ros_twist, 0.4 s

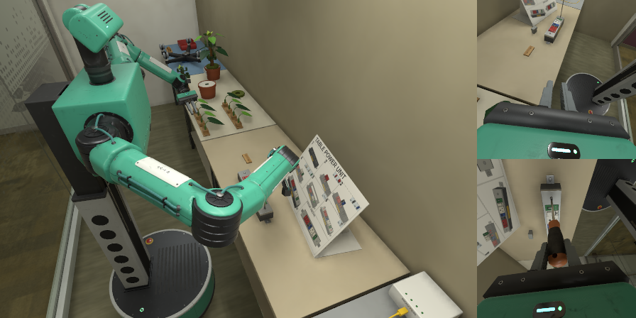R 561 -153 220, -16 51 -85, -94 -33 -2, 32. L 306 488 208, 29 -77 -56, -93 -36 1, 16. Base. Camera 362 -911 942, 10 78 -62, 99 -16 -4

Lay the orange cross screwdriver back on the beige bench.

right_twist: {linear: {x: -0.027, y: 0.107, z: 0.062}, angular: {x: -0.02, y: -0.01, z: 0.92}}
right_gripper: {position: 0.000}
left_twist: {linear: {x: 0.000, y: -0.001, z: 0.000}, angular: {x: 0.00, y: 0.00, z: 0.00}}
left_gripper: {position: 0.016}
cmd_vel: {linear: {x: 0.000, y: 0.000}, angular: {z: 0.000}}
